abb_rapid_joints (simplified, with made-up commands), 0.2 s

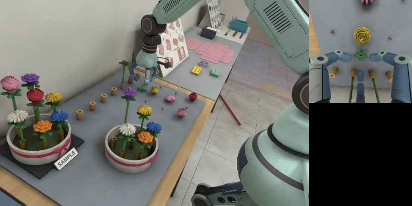R joints 14 39 91 3 41 -81, 514 -130 47, 0 0 -100, 42 91 0, 47, tips 0 -32 133, 27 16 133, -27 16 133. Torso joints 249. Base. Camera 186 638 512, 26 -79 -55, -89 -42 18
MoveAbsJ [13.5,39.4,90.6,3.2,41.1,-81.1], v10, fine, tool0;
g_MoveTo 47.2;
Set_thumb [0.0,-31.9,133.0];
Set_index [27.3,15.9,132.8];
Set_middle [-27.1,15.8,132.7];
Set_torso [249.1];
Set_base [0.0,0.0,0.0];

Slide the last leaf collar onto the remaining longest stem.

MoveAbsJ [13.4,40.6,90.5,3.2,40.0,-81.0], v60, fine, tool0;
g_MoveTo 47.1;
Set_thumb [0.0,-32.0,133.0];
Set_index [27.8,15.4,132.9];
Set_middle [-26.9,15.6,132.2];
Set_base [0.1,0.0,0.0];
